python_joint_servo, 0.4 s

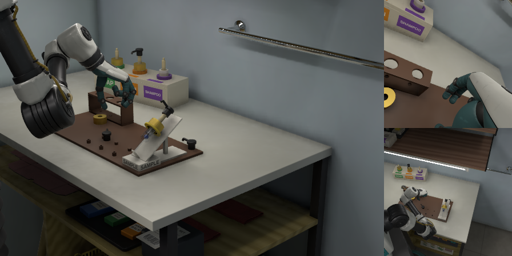R joints -8 24 118 -10 -94 66, 354 -408 897, 0 0 -100, 49 -87 0, 43, tips 15 18 124, 24 76 125, 6 76 125, -10 40 66, -21 39 59. Torso joints 405. Base. Camera -1348 -713 1469, 93 5 -35, 5 -100 0
arm.servo_j([-0.139, 0.422, 2.068, -0.180, -1.642, 1.149])
arm.gripper.move(0.043)
arm.move_thumb(0.015, 0.018, 0.124)
arm.move_index(0.024, 0.076, 0.125)
arm.move_middle(0.006, 0.076, 0.125)
arm.move_ring(-0.010, 0.040, 0.066)
arm.move_little(-0.021, 0.039, 0.059)
torso.move(0.405)
base.move(0.000, 0.000, 0.000)

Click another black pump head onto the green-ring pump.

arm.servo_j([-0.283, 0.322, 2.107, -0.321, -1.631, 1.289])
arm.move_thumb(0.015, 0.017, 0.124)
arm.move_middle(0.006, 0.077, 0.124)
